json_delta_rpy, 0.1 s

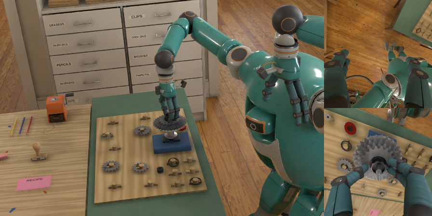R 340 -330 153, 0 3 -100, -2 100 3, 43, tips 0 -30 145, 12 30 147, -12 29 146. L 302 320 470, 0 0 -100, 0 -100 0, 126, tips 0 75 145, 12 -74 147, -12 -74 147. Base. Camera 1024 1226 1092, -34 -81 -47, -90 42 -7

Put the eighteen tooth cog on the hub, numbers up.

{"right": {"position": {"x": 0.0, "y": 0.0, "z": 8.0}, "grip": 0.43, "thumb": {"thumb_x": 0.0, "thumb_y": -9.2, "thumb_z": 0.0}, "index": {"index_x": 0.0, "index_y": 7.7, "index_z": 0.0}, "middle": {"middle_x": 0.0, "middle_y": 8.5, "middle_z": 0.1}}}
